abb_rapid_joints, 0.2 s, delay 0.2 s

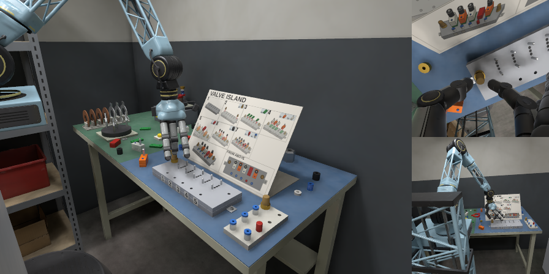R joints -4 40 -35 124 44 26 48, 541 -244 91, 0 -8 -100, -37 -93 7, 27, tips 0 -26 175, 30 121 160, 0 25 178, -30 121 160. Torso joints 594. Base. Camera 150 -1007 443, 54 77 -35, 82 -57 0
MoveAbsJ [-4.4,40.4,-35.1,123.7,43.9,26.3,48.0], vmax, fine, tool0;
g_MoveTo 27.3;
Set_thumb [0.0,-26.0,175.5];
Set_index [30.3,121.2,160.0];
Set_middle [0.0,24.7,177.5];
Set_ring [-30.3,121.2,160.0];
Set_torso [593.6];
Set_base [0.0,0.0,0.0];

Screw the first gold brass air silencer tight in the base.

MoveAbsJ [10.1,35.6,-19.3,125.0,32.3,19.6,10.3], vmax, fine, tool0;
g_MoveTo 27.8;
Set_thumb [0.0,-26.1,175.4];
Set_index [30.3,124.7,156.8];
Set_middle [0.0,25.3,177.4];
Set_ring [-30.3,124.7,156.8];
